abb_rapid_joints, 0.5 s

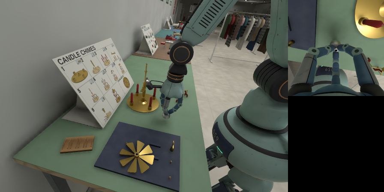R joints 10 11 137 3 25 106, 306 -58 62, 0 0 -100, -48 -88 0, 9, tips 0 -13 146, 11 6 146, -11 6 146. Torso joints 282. Base. Camera 440 390 423, -5 -84 -55, -100 1 8
MoveAbsJ [10.2,11.0,136.7,2.9,24.7,106.2], vmax, fine, tool0;
g_MoveTo 9.0;
Set_thumb [0.0,-12.6,145.9];
Set_index [10.8,6.1,145.9];
Set_middle [-11.0,5.8,145.7];
Set_torso [281.9];
Set_base [0.0,0.0,0.0];

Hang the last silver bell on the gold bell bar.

MoveAbsJ [17.4,8.4,118.8,2.3,46.1,88.3], vmax, fine, tool0;
g_MoveTo 0.0;
Set_thumb [0.0,-4.4,141.7];
Set_index [-0.4,0.1,139.9];
Set_middle [0.1,0.5,139.6];
Set_base [-0.1,-0.1,0.0];
